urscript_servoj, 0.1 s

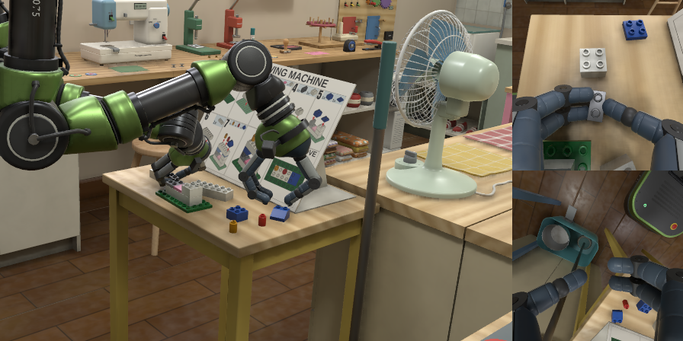R joints 16 -12 123 157 79 36, 400 -358 907, -1 1 -100, -59 81 1, 22, tips 0 -20 130, 12 19 130, -12 19 130. L joints -37 8 73 126 68 32, 499 105 791, 5 64 -76, 100 -9 -1, 10, tips 0 14 128, 12 -13 131, -12 -14 131. Torso joints 678. Base. Camera -342 -1149 1323, 62 72 -32, 77 -64 6
servoj([0.2839, -0.2168, 2.1501, 2.7318, 1.3731, 0.6246]) # right
rq_move(211) # right
set_thumb([0.000, -0.020, 0.130]) # right
set_index([0.012, 0.019, 0.130]) # right
set_middle([-0.012, 0.019, 0.130]) # right
servoj([-0.6436, 0.1361, 1.2792, 2.1943, 1.1907, 0.5550]) # left
rq_move(235) # left
set_thumb([0.000, 0.014, 0.128]) # left
set_index([0.012, -0.013, 0.131]) # left
set_middle([-0.012, -0.014, 0.131]) # left
set_torso([0.678])
set_base([0.000, 0.000, 0.0000])

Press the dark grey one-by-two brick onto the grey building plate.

set_index([0.012, 0.019, 0.131]) # right
set_middle([-0.012, 0.019, 0.131]) # right
rq_move(255) # left
set_thumb([0.000, -0.001, 0.118]) # left
set_index([0.012, 0.000, 0.123]) # left
set_middle([-0.012, -0.001, 0.124]) # left
